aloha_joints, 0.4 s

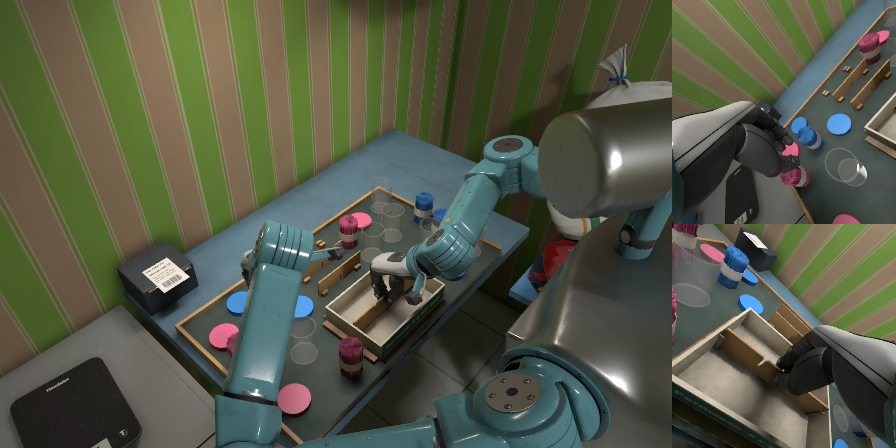R joints 88 14 -96 118 37 -99 105, 444 -1 57, 5 0 -100, 100 -4 5, 0, tips 15 39 124, 22 51 126, 4 53 125. L joints 70 48 -44 117 55 -93 42, 528 219 174, -1 0 -100, -98 18 1, 18, tips 15 -30 125, 21 -63 126, 4 -64 125. Torso joints 258. Base. Camera 35 558 824, 53 -55 -64, -73 -68 -2
[1.226, 0.830, -0.762, 2.045, 0.963, -1.623, 0.728, 0.19, 0.015, -0.030, 0.125, 0.021, -0.063, 0.126, 0.004, -0.064, 0.125, 1.538, 0.253, -1.672, 2.068, 0.652, -1.727, 1.829, 0.00, 0.015, 0.039, 0.124, 0.022, 0.051, 0.126, 0.004, 0.053, 0.125, 0.258, 0.000, 0.000, 0.000]

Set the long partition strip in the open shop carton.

[1.226, 0.830, -0.762, 2.044, 0.963, -1.623, 0.728, 0.19, 0.015, -0.030, 0.124, 0.021, -0.063, 0.126, 0.004, -0.064, 0.126, 1.529, 0.252, -1.679, 2.063, 0.640, -1.721, 1.830, 0.00, 0.016, 0.042, 0.123, 0.022, 0.048, 0.125, 0.004, 0.052, 0.124, 0.258, 0.000, 0.000, 0.000]
